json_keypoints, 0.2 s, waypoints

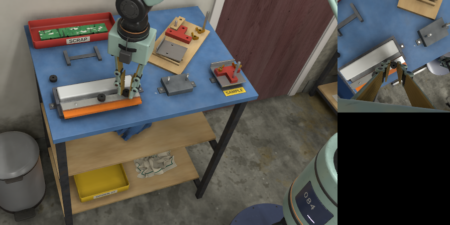R 588 -520 950, 0 0 -100, -79 62 -1, 25. Camera 911 261 1869, -35 -54 -76, -91 37 15
{"arm": {"points": [587.7, -519.9, 1069.9, 605.8, -534.0, 950.0, 570.7, -506.5, 949.8]}}

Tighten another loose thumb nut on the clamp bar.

{"arm": {"points": [588.3, -520.7, 1069.9, 597.6, -536.2, 949.9, 578.6, -504.3, 950.0]}}
